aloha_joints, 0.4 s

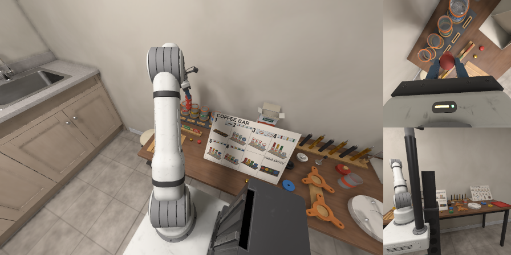R joints 65 37 78 -16 62 80, 286 -600 256, -19 -17 -97, -68 74 0, 38. Torso joints 476. Base. Head -66 47. Camera -44 77 757, 28 -62 -73, -91 -41 0
[1.126, 0.647, 1.356, -0.280, 1.081, 1.396, 0.34, 0.476, 0.000, 0.000, 0.000, -1.149, 0.820]

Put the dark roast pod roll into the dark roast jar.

[1.104, 0.861, 0.958, -0.236, 1.187, 1.096, 0.26, 0.476, 0.000, 0.000, 0.000, -1.148, 0.820]
